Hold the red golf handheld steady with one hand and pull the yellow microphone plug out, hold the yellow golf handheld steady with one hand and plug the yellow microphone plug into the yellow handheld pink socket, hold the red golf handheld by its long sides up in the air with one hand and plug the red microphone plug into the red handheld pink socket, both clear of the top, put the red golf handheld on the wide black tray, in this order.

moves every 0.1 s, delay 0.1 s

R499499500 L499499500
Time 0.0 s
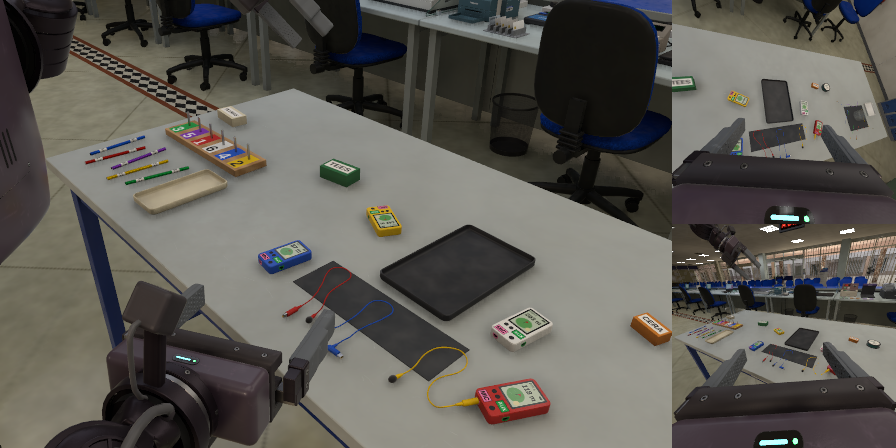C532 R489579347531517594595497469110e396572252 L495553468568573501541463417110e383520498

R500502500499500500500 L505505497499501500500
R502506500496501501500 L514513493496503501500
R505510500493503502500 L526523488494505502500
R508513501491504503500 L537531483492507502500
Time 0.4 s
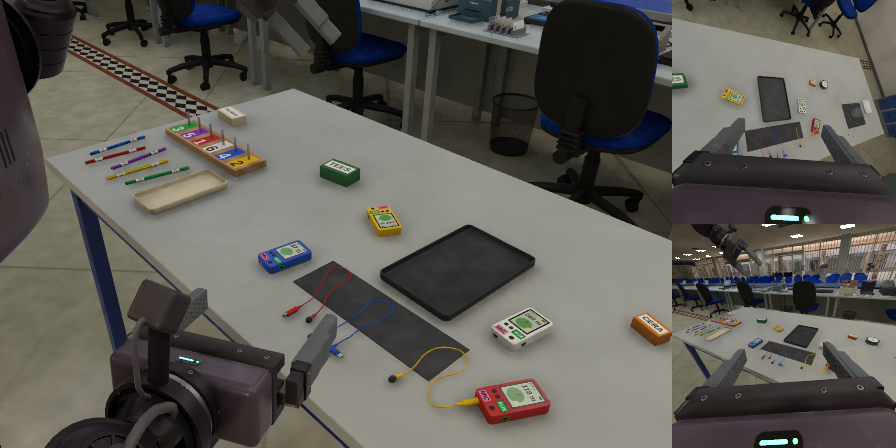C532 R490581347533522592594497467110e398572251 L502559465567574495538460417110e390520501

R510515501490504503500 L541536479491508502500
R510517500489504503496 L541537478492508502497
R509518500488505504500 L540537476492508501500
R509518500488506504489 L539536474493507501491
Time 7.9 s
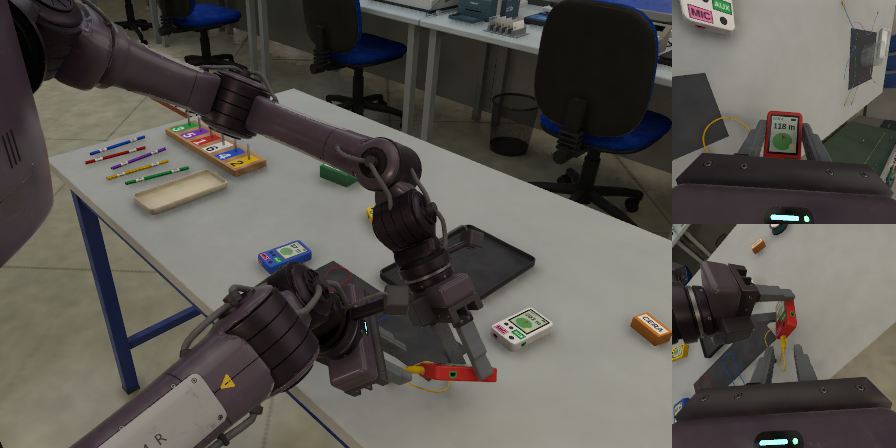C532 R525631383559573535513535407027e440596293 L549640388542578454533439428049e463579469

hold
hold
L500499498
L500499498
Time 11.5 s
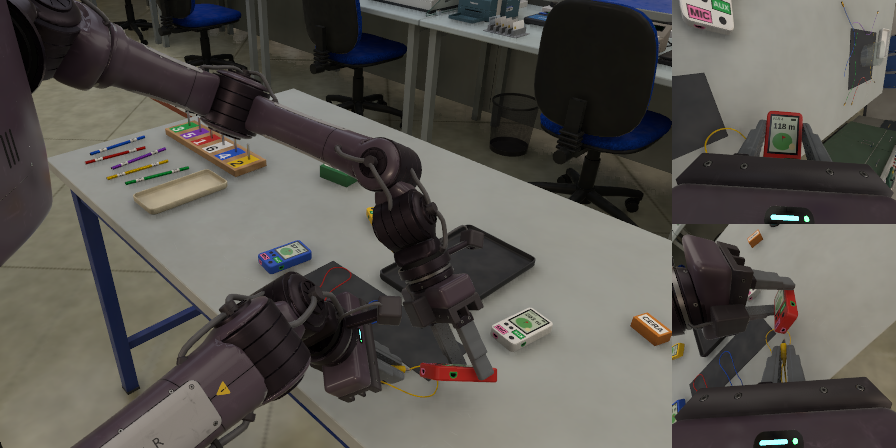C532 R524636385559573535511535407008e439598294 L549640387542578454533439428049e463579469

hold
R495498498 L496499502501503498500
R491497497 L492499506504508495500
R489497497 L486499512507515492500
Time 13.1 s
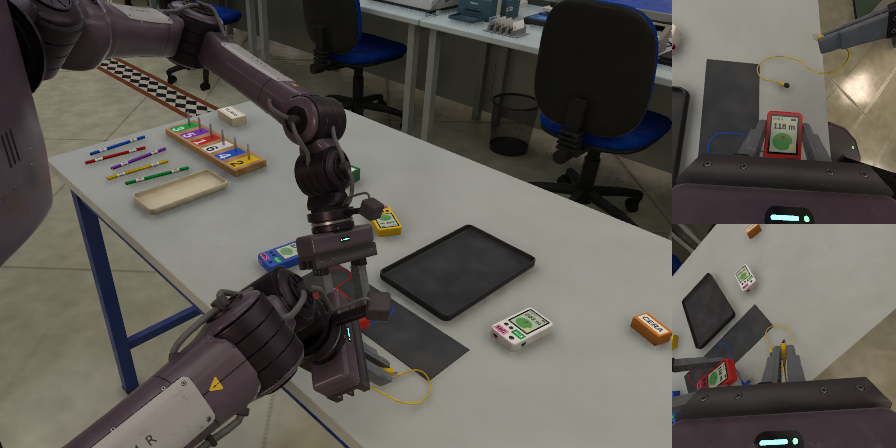C532 R520636384557576532513531406008e439598294 L504642420515586451415486450049e439557499

L450496531502526495500
R499500500 L450498531501525495500
R499500500499500501500 L450500531500525495500
R498500500 L452508530500524494500
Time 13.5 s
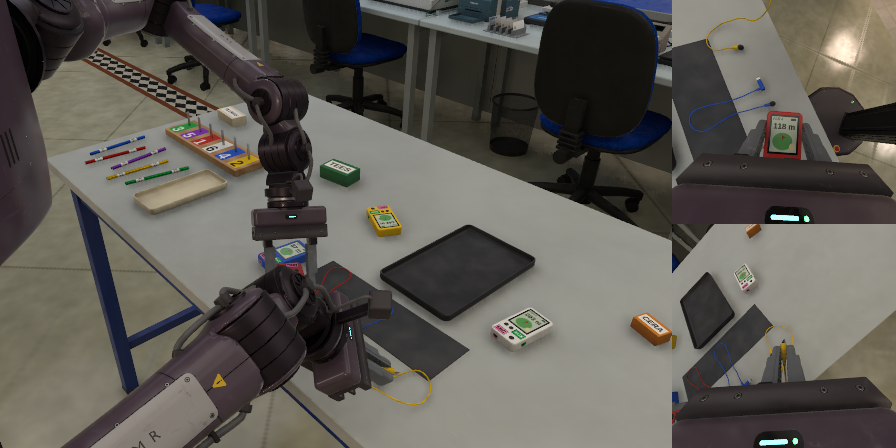C532 R520636384556577531512530405008e440598295 L482641434502586449401494486049e425545505

L457517527500522495500
R497499499 L470523519500516497500
R498499499 L484524510501509498500
L492519504501504499500
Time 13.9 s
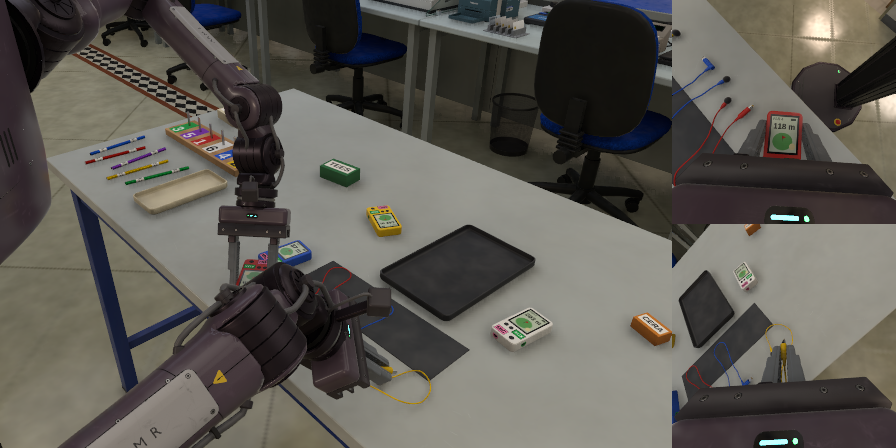C532 R520636384556577531512529405008e440598295 L468651443495586450401500511049e421542506

L497513501501501499521
L498506500
L498501500500500500500
hold
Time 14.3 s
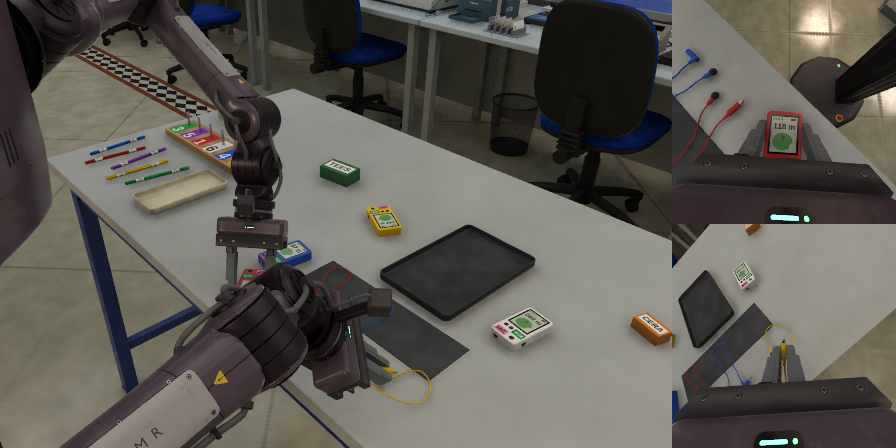C532 R520636384556577531512529405008e440598295 L468653443495586450401501511049e422543506

hold
R499499500 L500500499
hold
hold
hold
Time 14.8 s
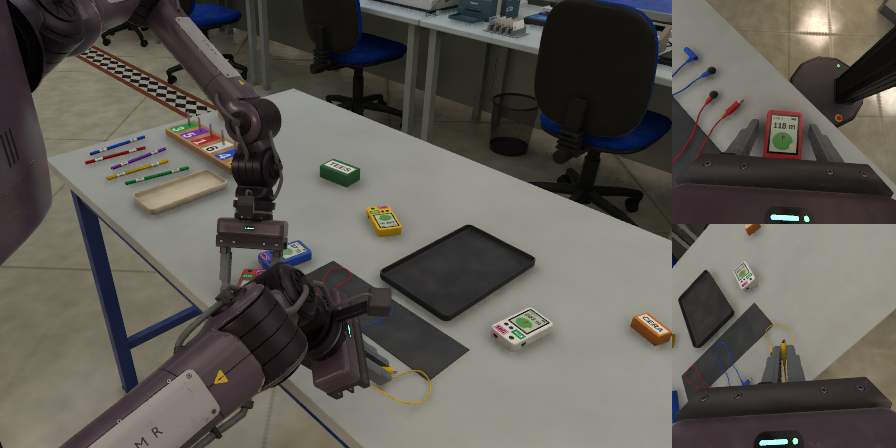C532 R520636384556577531512529405008e440598295 L468654443495586450401500511070e422544506

hold
hold
hold
L500499499
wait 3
L500488504
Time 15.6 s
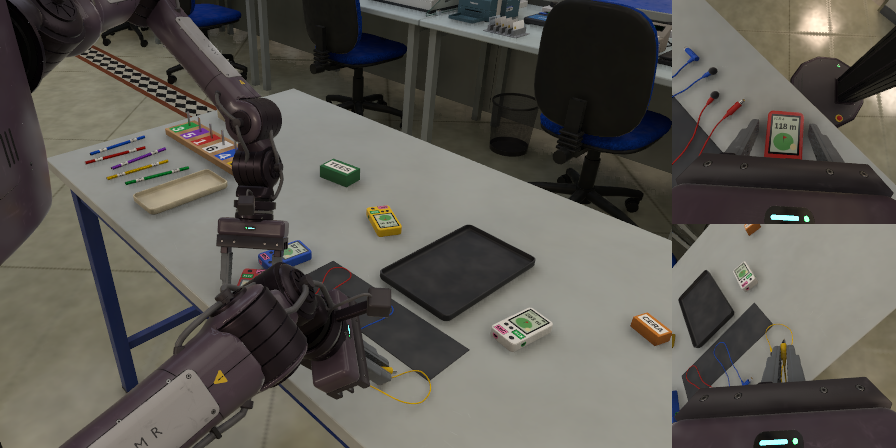C532 R520636384556577531512529405008e440598295 L468654443495586450401500511070e422544506

L502476510500499500500
L509466520499496499500
L517461526497492499500
L528468531496487499500
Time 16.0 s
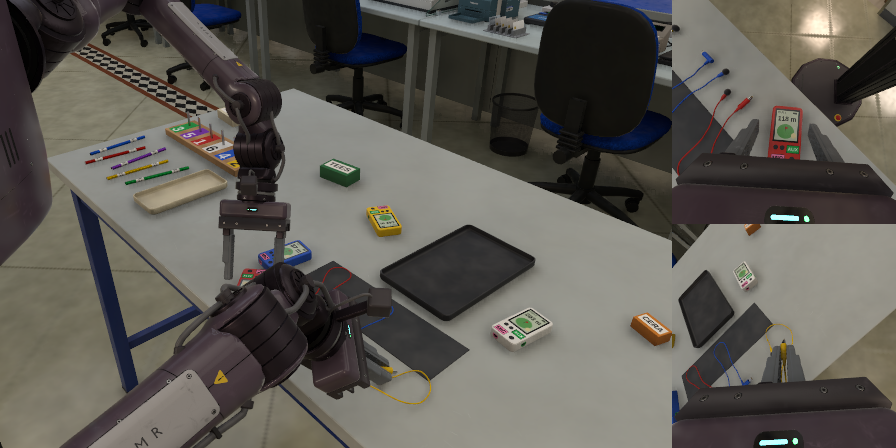C532 R520636384556577531512529405008e440598295 L473640451499585448400502505070e416535506

L539480534494482498500e494497500
L547493534493479497500e501507501
L549503532492478496500
L549508530491480496500
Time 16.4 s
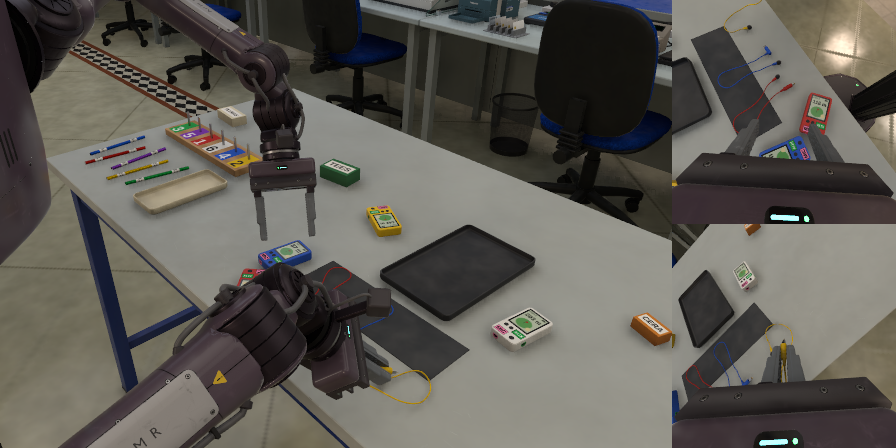C532 R520636384556577531512529405008e440598295 L492636466519579442403504475070e415536506

L550509528490482497500
L551510526489485497500
L551511524487488496500
L550511523487491496500
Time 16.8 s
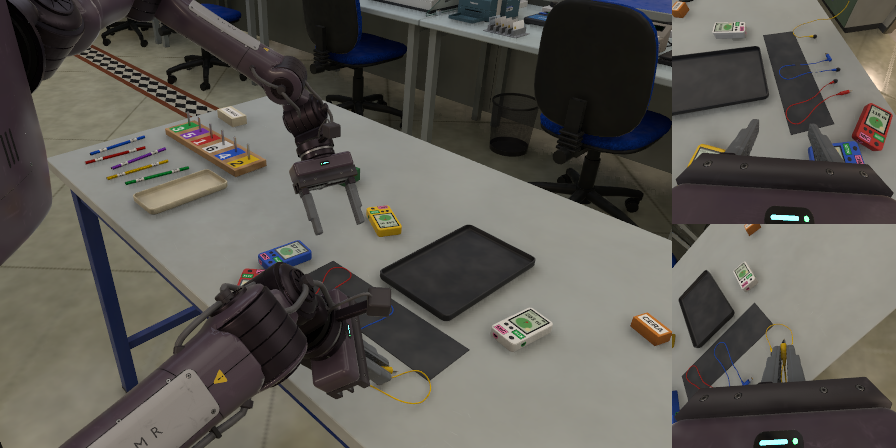C532 R520636384556577531512529405008e440598295 L515641478536567435412502453070e426547505

L546510522489495497500
L534502523496500499500e544521480
L522493524504504502500
L516485526510506503500
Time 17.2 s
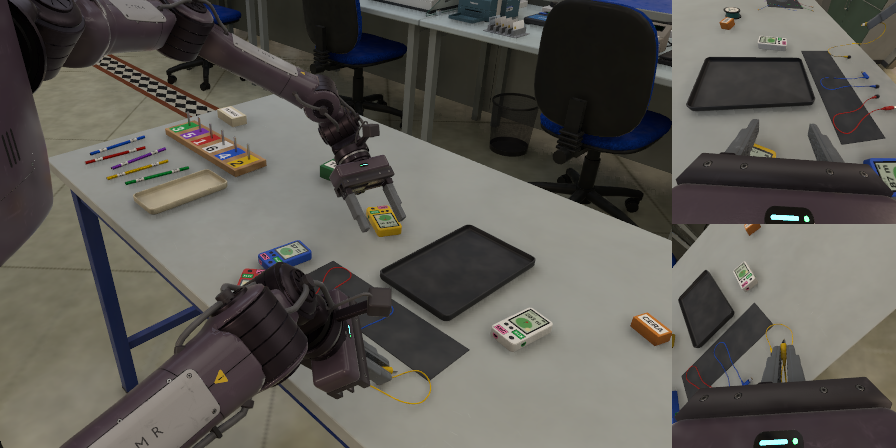C532 R520637385556577531512529405008e439598295 L529643488538561430413498451070e444556497

L505480526516508505500
L495475527521511507500e530473484
L489479526524513509500
L487490524526513509500
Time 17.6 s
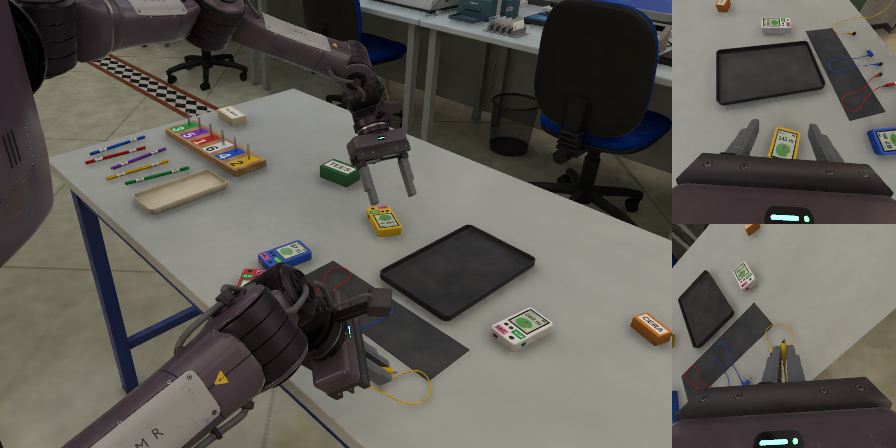C532 R520636384556577531512529405008e439598295 L531634500523579444407501463070e456545491

L489504516521510507500
L493516505512506505500
L496517499
L497508498502501501500
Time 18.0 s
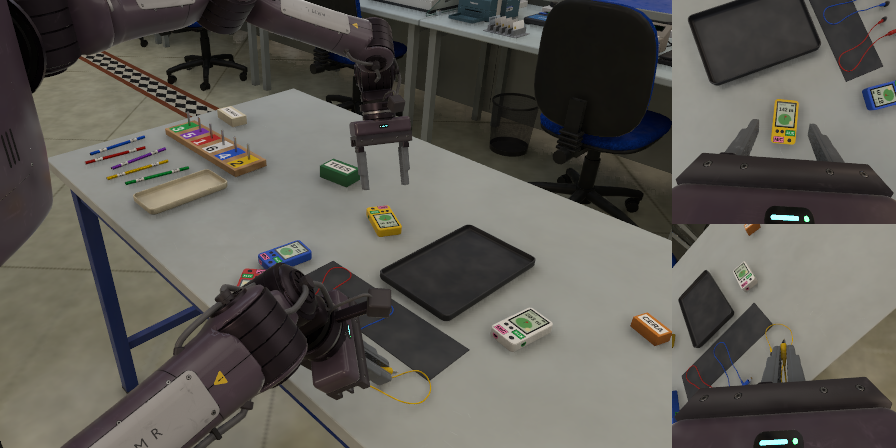C532 R520636384556577531512529405008e439598295 L528637506510592463403500475070e460543488

hold
hold
hold
hold
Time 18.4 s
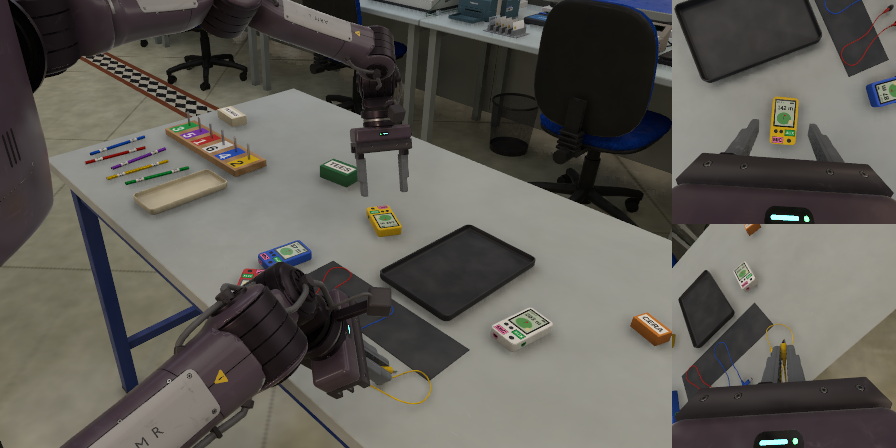C532 R520636384556577531512529405008e439598295 L528639506509593464403500476070e460543488

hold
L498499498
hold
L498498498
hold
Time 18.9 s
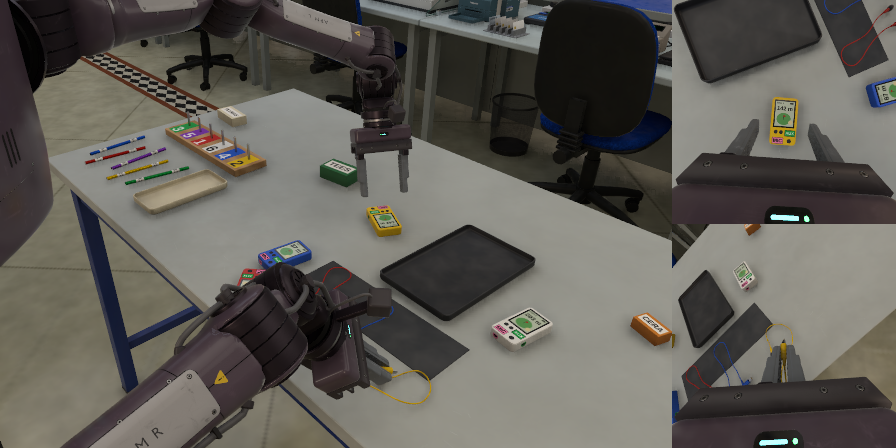C532 R520636384556577531512529405008e439598295 L528639506509593464403500476070e460543488

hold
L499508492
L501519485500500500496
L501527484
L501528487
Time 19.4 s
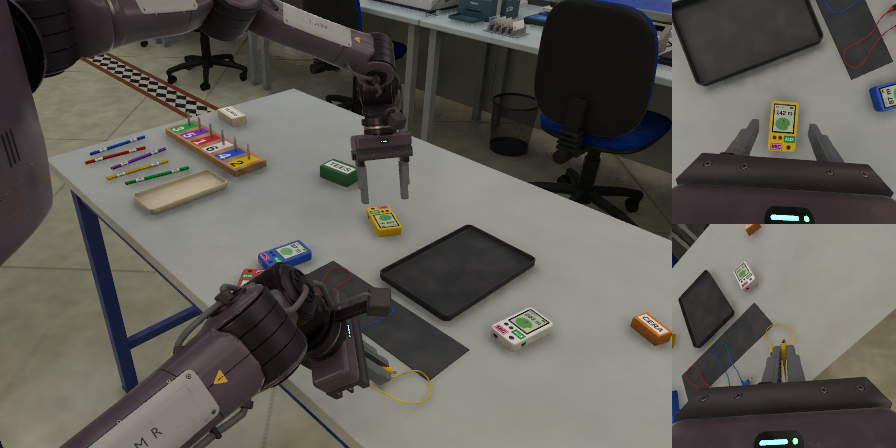C532 R520636384556577531512529405008e439598295 L529646501509593464403500476070e461547487

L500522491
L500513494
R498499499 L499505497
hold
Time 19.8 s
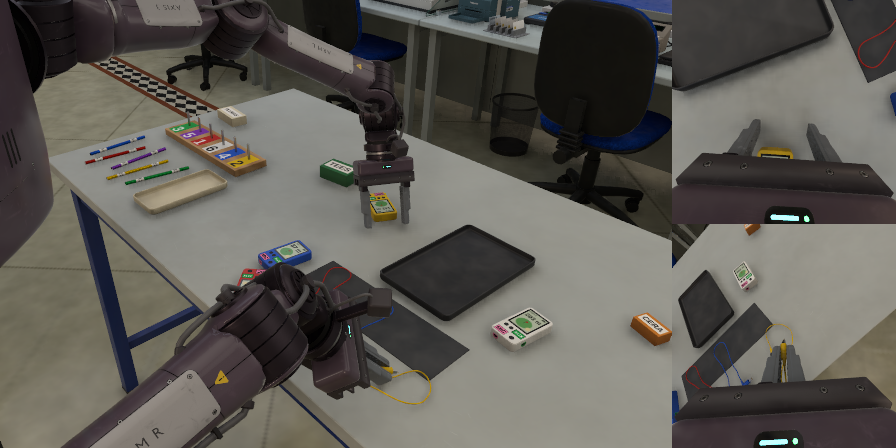C532 R520636385556577531512529405008e439598295 L529654499509593464403500476066e462552485

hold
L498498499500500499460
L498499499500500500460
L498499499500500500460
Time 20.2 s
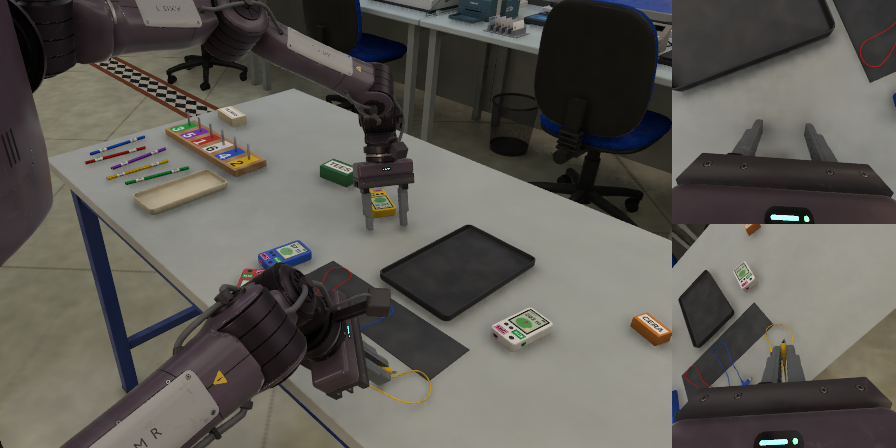C532 R520636384556577531512529405008e439598295 L529654499509593464403500476038e462552485

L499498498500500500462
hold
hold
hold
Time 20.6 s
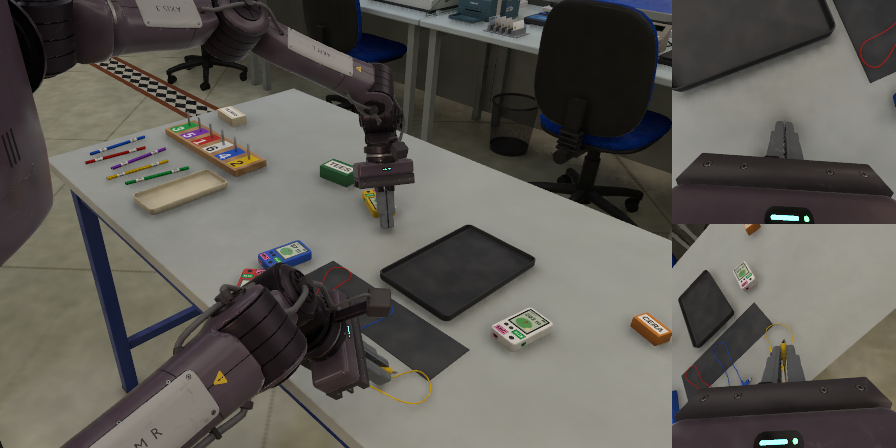C532 R520636384556577531512529405008e439598295 L530654499509593463403500476000e462552485

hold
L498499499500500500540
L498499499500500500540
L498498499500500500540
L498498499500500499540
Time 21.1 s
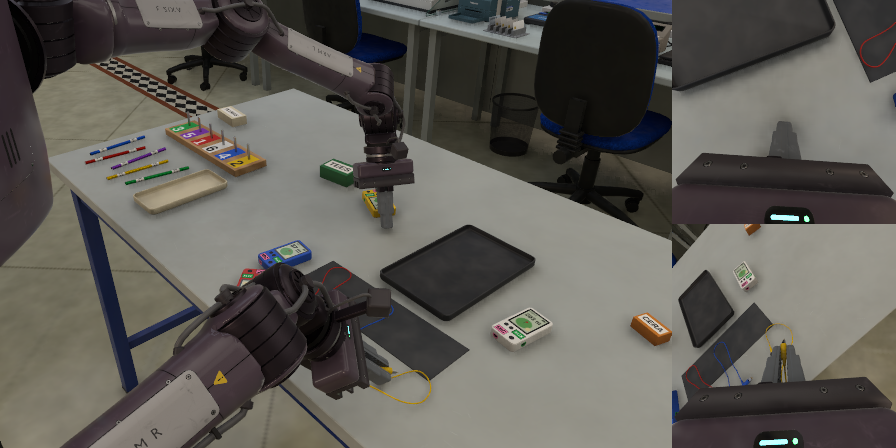C532 R520636384556577531512529405008e439598295 L529654499509593463403500476003e462552485

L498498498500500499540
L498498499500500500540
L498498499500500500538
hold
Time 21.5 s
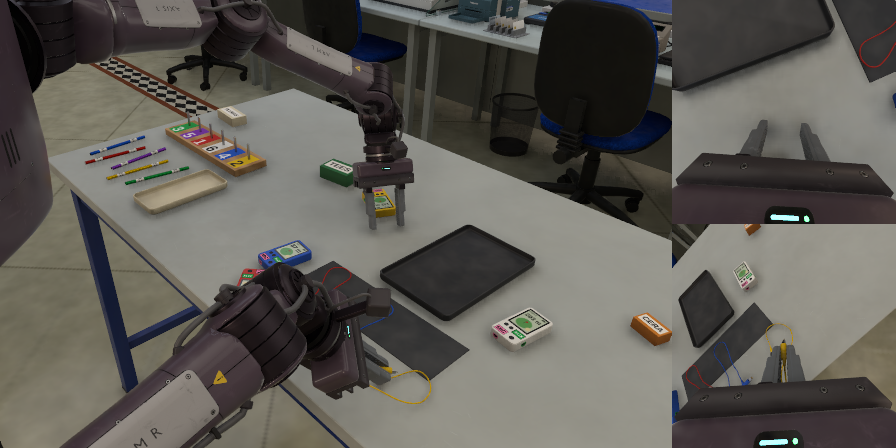C532 R520636384556577531512529405008e439598295 L529654499509593463403500476061e462552485

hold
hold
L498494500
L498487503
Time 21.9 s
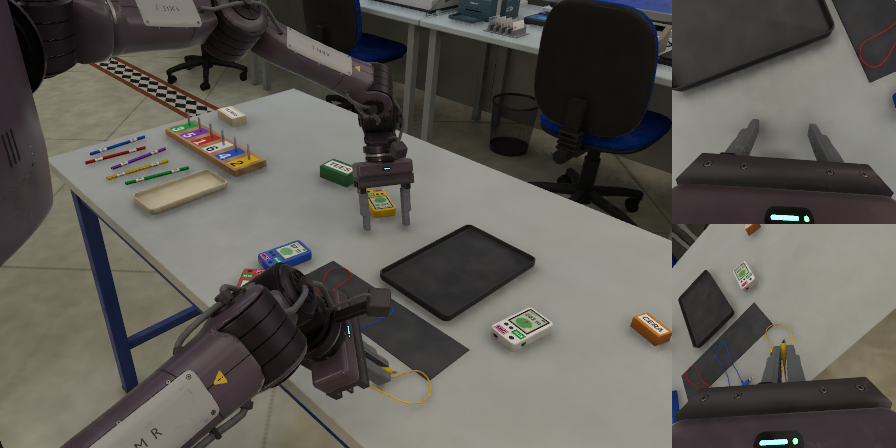C532 R520636384556577531512529405008e439598295 L529652499509592463403500476070e462551486

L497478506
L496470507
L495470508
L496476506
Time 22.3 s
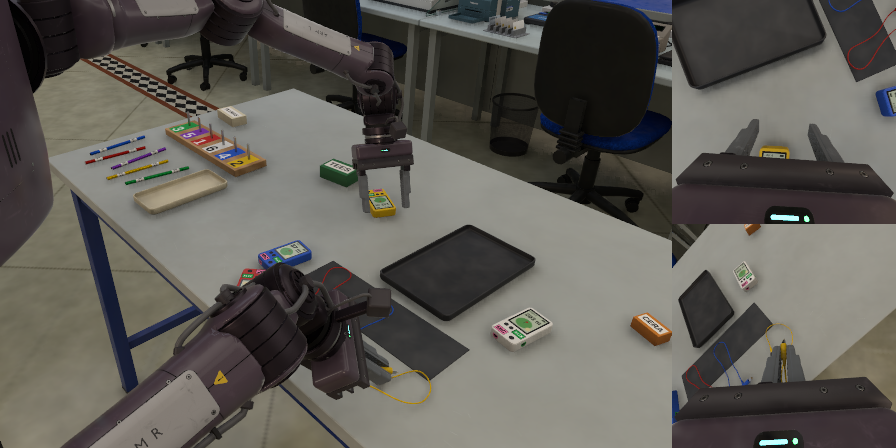C532 R520636384556577531512529405008e439598295 L529642503510593463403501476070e459544488

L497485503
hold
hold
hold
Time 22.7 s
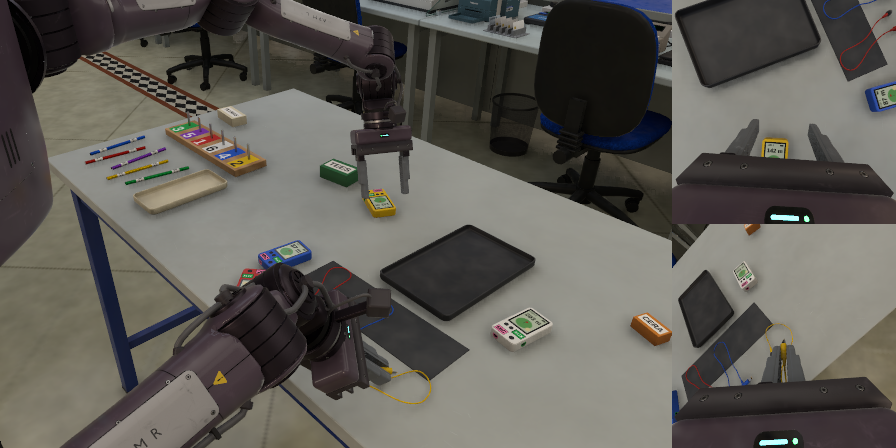C532 R520636384556577531512529405008e439598295 L528639504509592463403500476070e459543489

L497498513505500501500
L497499528510499502497
L498508533512499503500
L498519531511499503500
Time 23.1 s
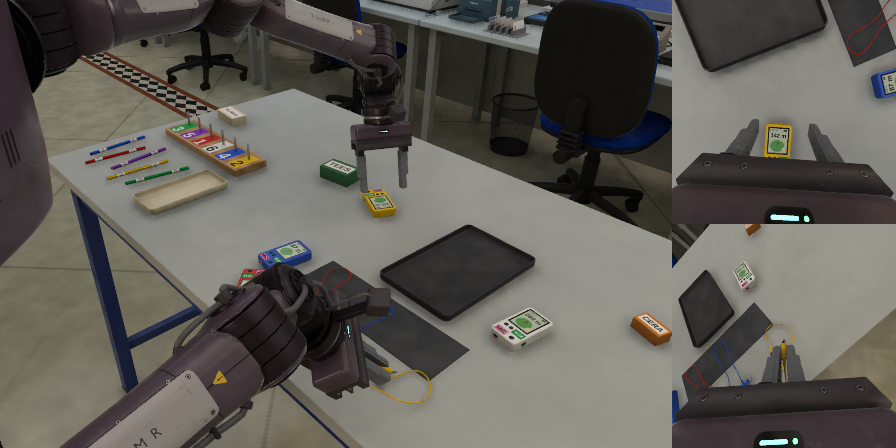C532 R520636384556577531512529405008e439598295 L528640514507596474403500475070e463545485

L499527516507500502500
L499530501
L498524494
L498514495
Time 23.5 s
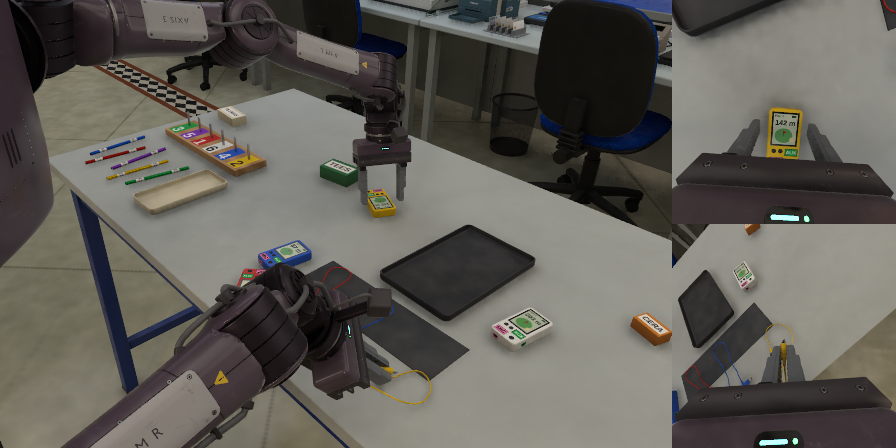C532 R520636384556577531512529405008e439598295 L528652517504598480403499475067e466556480

L498505497
hold
hold
L498498498501500500460
L498498498500500500460
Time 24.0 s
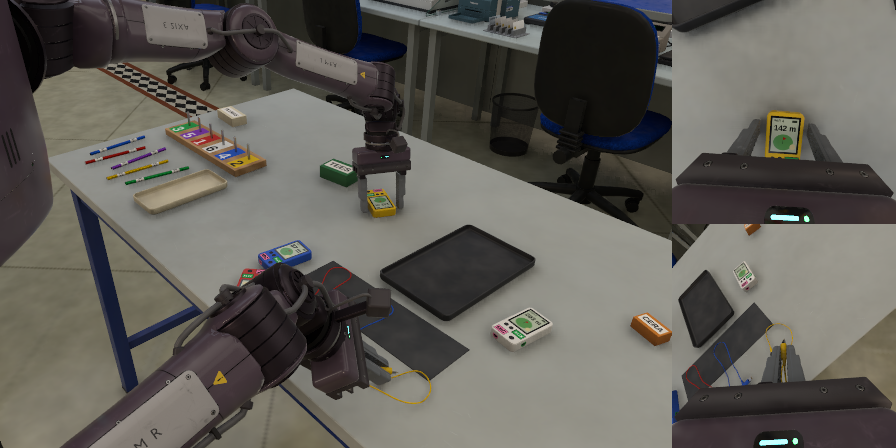C532 R520636384556577531512529405008e439598295 L528654517505598480403500475067e466557479

L497498498500500499460
L497498499500500499460
L498498499500500500460
L498498498500500500490
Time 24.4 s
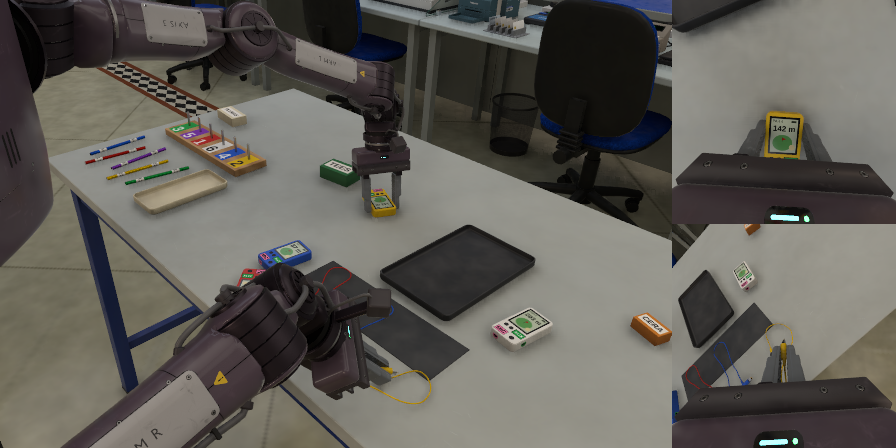C532 R520636384556577531512529405008e439598295 L528654517505598480403500475050e466557479

L497498497500500500490
L497498498500499500490
hold
hold
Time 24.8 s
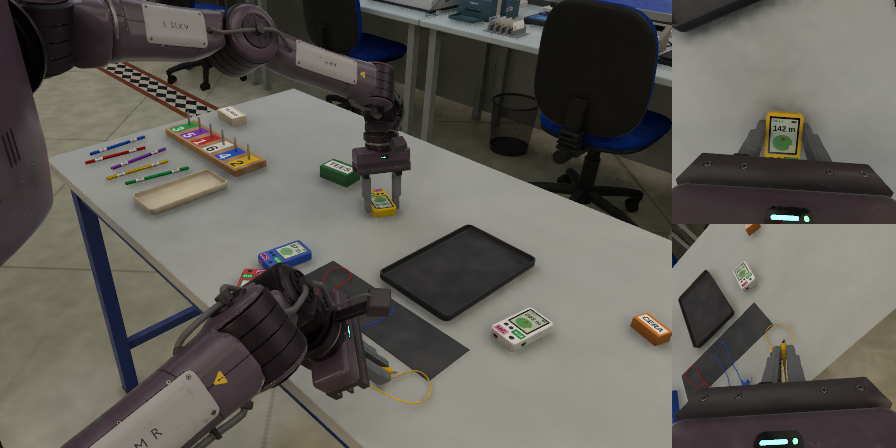C532 R520636384556577531512529405008e439598295 L528654517505598480403500474050e466557479

hold
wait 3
L497497498
hold
hold
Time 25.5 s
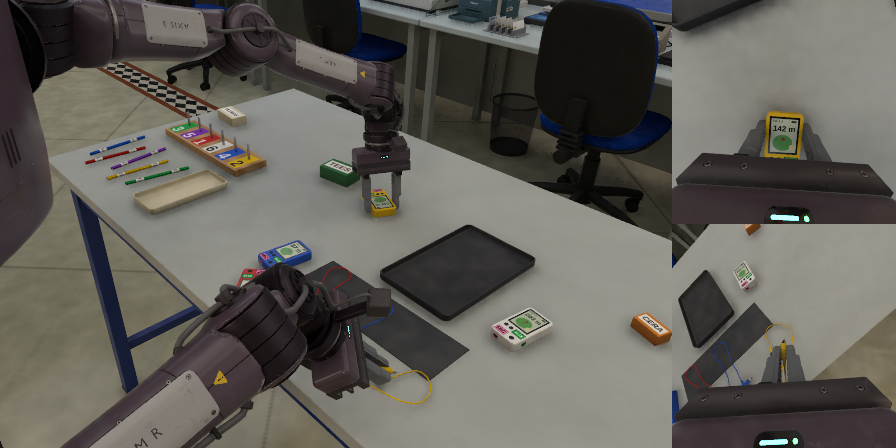C532 R520636384556577531512529405008e439598295 L528654517505598480403500474050e466557480

hold
R499498506 L498486496500499500500
R499498515500499500500 L499474491499497499500
R499496523 L501467477496490499500
R498494526501499499500 L503467461493483500500
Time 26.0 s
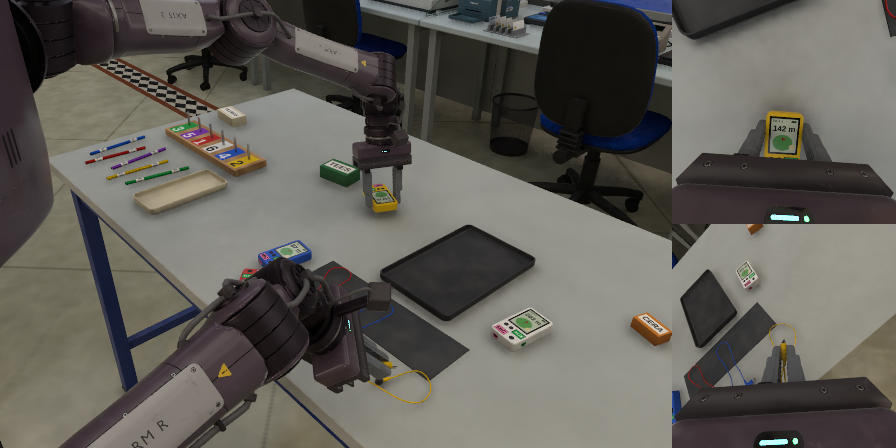C532 R520636389556577531513529405008e442598300 L529647515507598479405500470049e463547485

R496493525 L506475449491478499500
R496492520502499499500 L508485443490475499500
R496492517502499499500 L509492441489474499500
R496493514502500499500 L510497441488474498500
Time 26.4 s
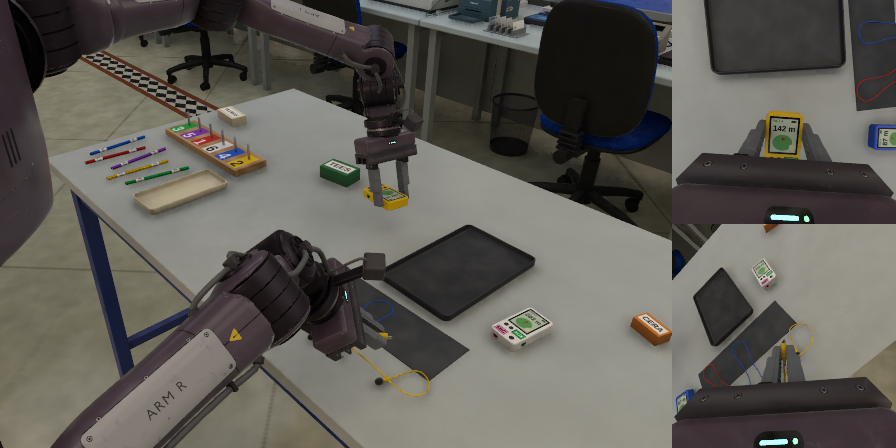C532 R519633400556576533514531406008e444598305 L532639493517594470420495440049e451543495

R495493513502500498500 L511498441488474499500
R495492512502500498500 L511498441488474502500
R495491511502500498500 L510498441487474504500
R496491511502500499500 L510497442487474507500
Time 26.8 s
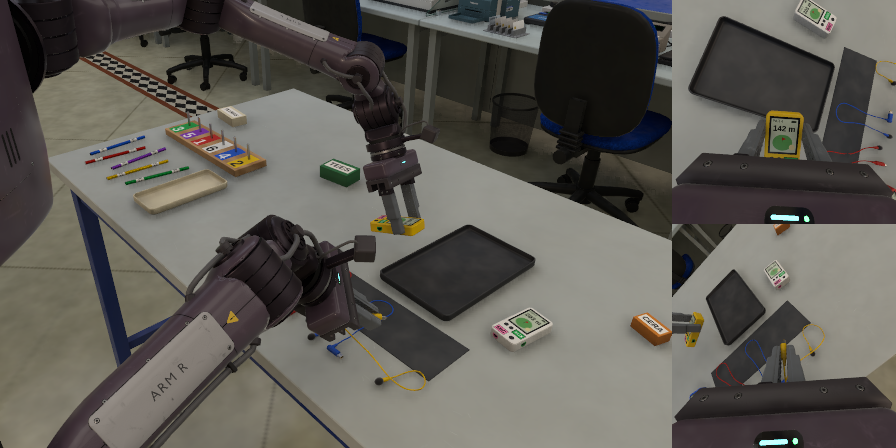C532 R517630406558573536515533407008e446597307 L538638464530587462454479414049e447546497

R497492511502500499500 L510494443487475510500
R499493510502501498500 L511492443486476513500
R502494510502501498500e503499508 L510490444486477516500
R505495510502500499500 L510488446486478518500
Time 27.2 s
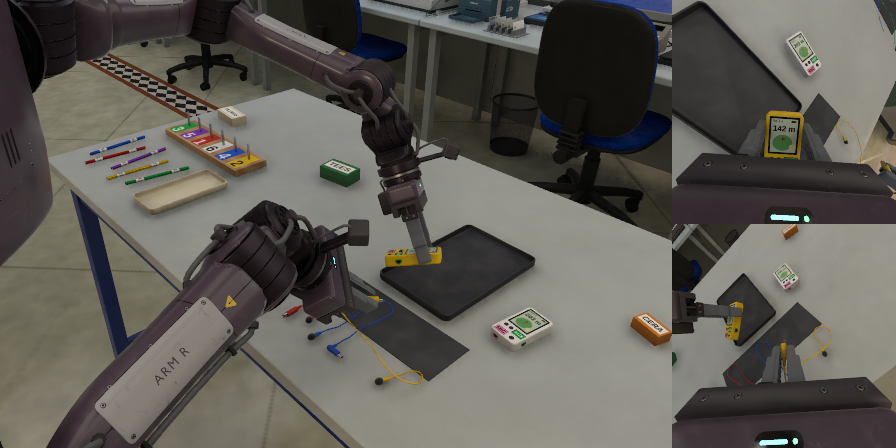C532 R517627411560571537515535408008e447597310 L543636442530585457489458410049e455550491

R507497509502500499500 L509488451486481519500
R510497508 L508488457486484518500
R512499507501500499500 L505489469490489513500
R513500506 L502492481494493508500
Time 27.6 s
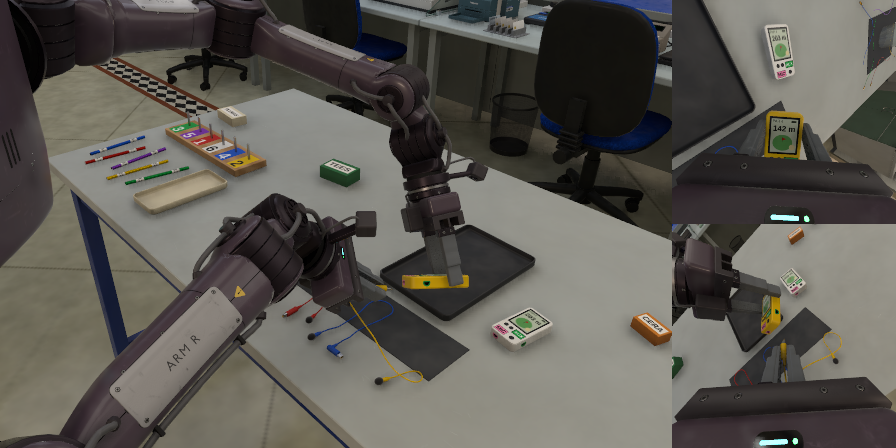C532 R522627415561570539515537409008e449595314 L548631421520582446528442423049e465552482

R511501505 L500496491497497504500
R509501503 L499498497499499501500
R505500501
hold
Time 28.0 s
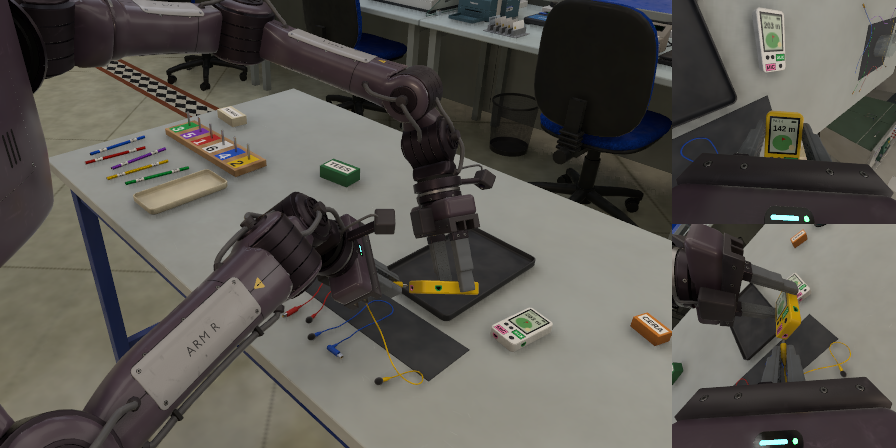C532 R526627417561569539515538409008e451593317 L548630419518581444532441426049e466553481

hold
hold
hold
hold
L499500501
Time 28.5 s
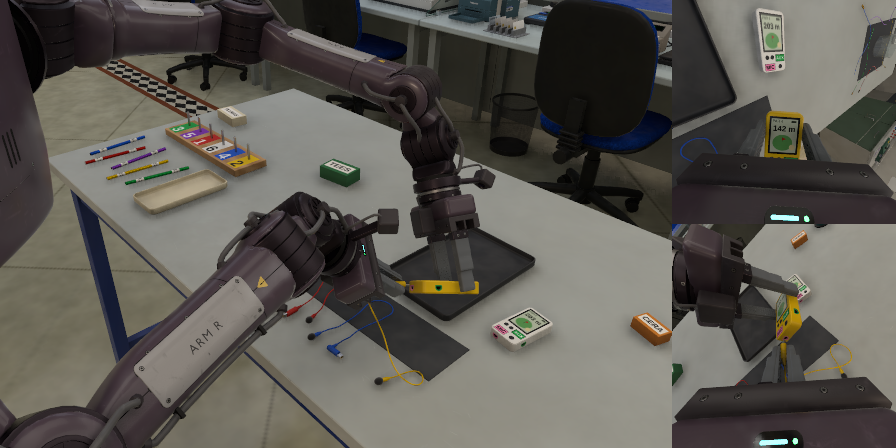C532 R526627417561569539515538409008e451593317 L548630419518581444532441426049e466553481

hold
hold
L499498499
hold
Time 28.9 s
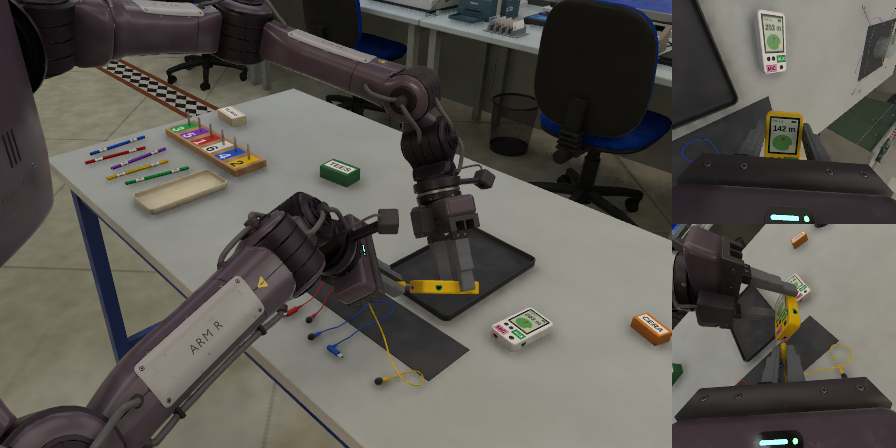C532 R526627417561569539515538409008e451593317 L548630419518581444532441426049e466553481

hold
R499501499498499499500
R499502498496499498500
R501501499497500499500
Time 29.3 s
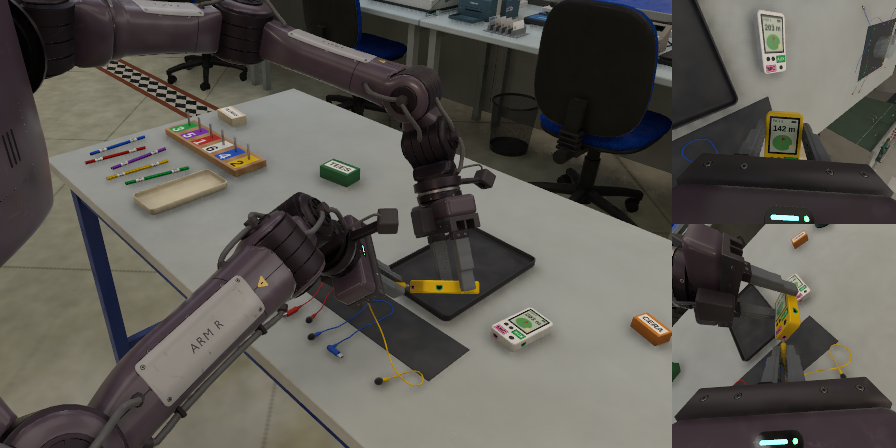C532 R527628417562570537517534407008e452593317 L549630419518581444532441426049e466553481

R503500500 L498499499
R503499500 L497499499
R503499499 L496500498500500501500
R502499499500500499500
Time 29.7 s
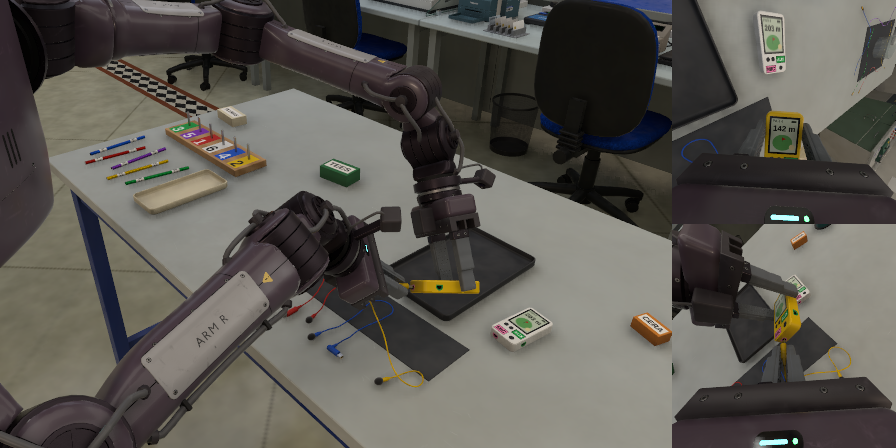C532 R528628417561570536517534407008e452592318 L549630419519581444532441426049e466553481

L496500498500501501500
hold
hold
R503498498500501499500 L493500497500501502500
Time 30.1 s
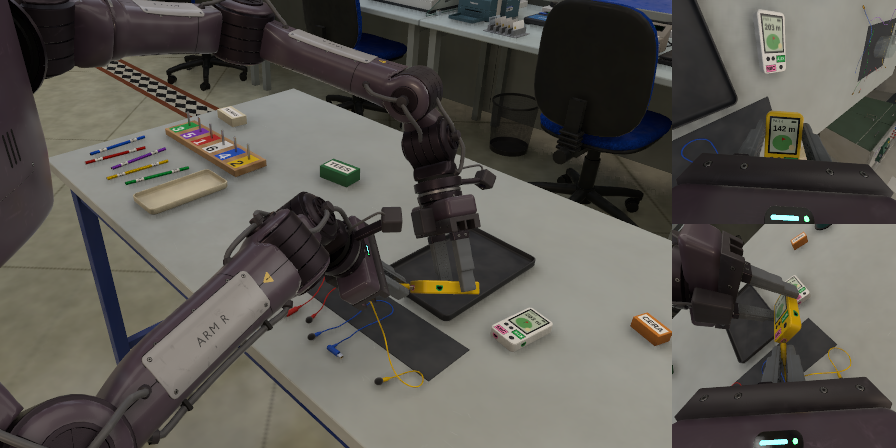C532 R528628417561570536517533407008e452592318 L549630419518581444532441426049e466553481

R505497498501502499500 L491501496
R507497497504502500500 L489502495499502503500
R508497498506503500500 L488502495
R508497498507503500500
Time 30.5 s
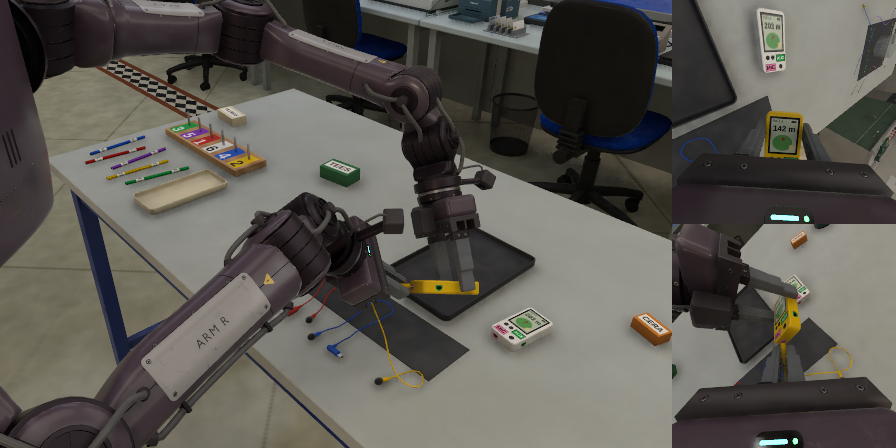C532 R529628417561570538515537408008e452593318 L548630418517580443533441426049e466553481

R507497498506503500500
R506497498502502498500
R506498499498501497500 L492502498
R504499500497500498500 L497500500500500500500
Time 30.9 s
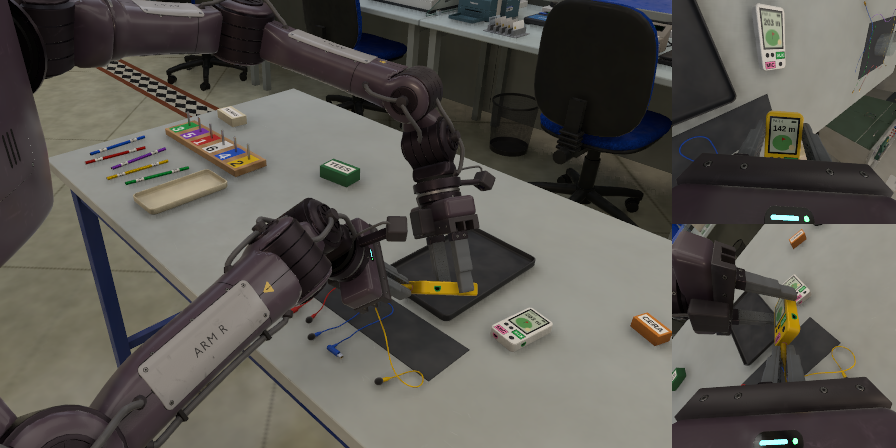C532 R529628417561569539514539409008e452593317 L548630418517580443532441426049e466553481

R501500501498499499500 L501499502501499499500
R499500501 L501498502501500499500
hold
hold
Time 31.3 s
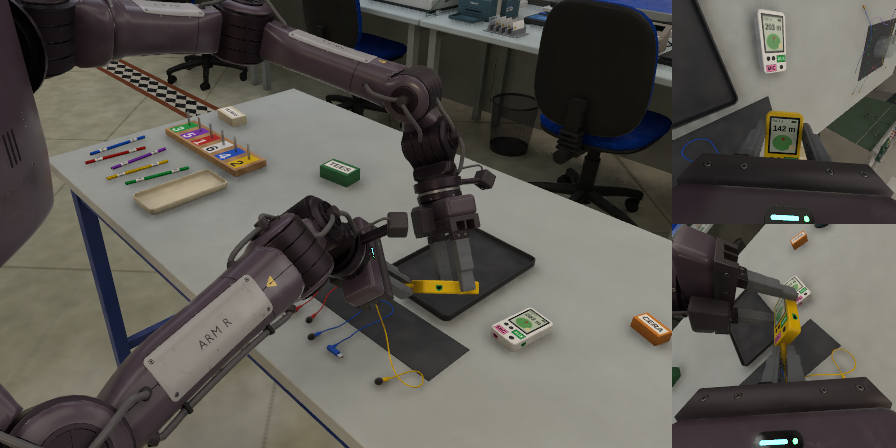C532 R529629418561569539515538409008e452592318 L548630419518581444532441426049e466553481

hold
R498499499500499500519
hold
R498499499500500500500
hold
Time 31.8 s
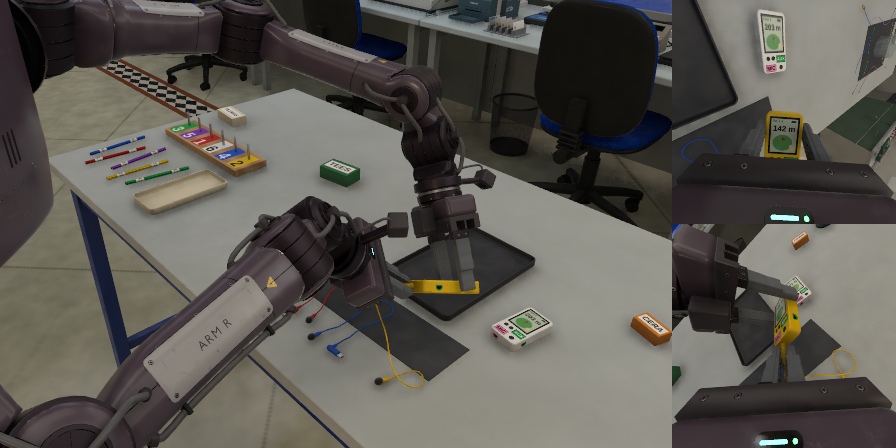C532 R529629418561569539516538409020e452592318 L549630419518581444532441426049e466553481

hold
hold
R494494497
R487486492
